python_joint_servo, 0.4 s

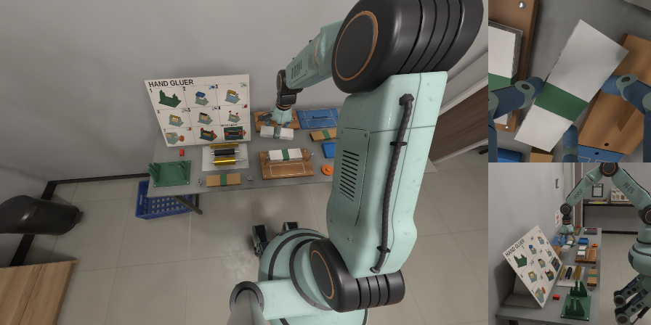R joints -2 30 101 -1 40 15, 488 15 96, 0 0 -100, 97 -22 0, 65, tips 0 -37 147, 36 22 147, -36 22 147. Torso joints 256. Base. Camera 36 204 704, 44 -4 -90, -9 -100 0
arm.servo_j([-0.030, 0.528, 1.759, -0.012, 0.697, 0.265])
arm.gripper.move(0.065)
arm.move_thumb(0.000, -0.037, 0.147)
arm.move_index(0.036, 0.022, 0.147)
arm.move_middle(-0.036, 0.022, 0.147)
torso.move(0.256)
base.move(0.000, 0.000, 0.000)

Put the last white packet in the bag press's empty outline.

arm.servo_j([0.009, 0.274, 2.068, 0.001, 0.648, 0.086])
arm.gripper.move(0.050)
arm.move_thumb(0.000, -0.025, 0.144)
arm.move_index(0.032, 0.014, 0.146)
arm.move_middle(-0.032, 0.014, 0.146)
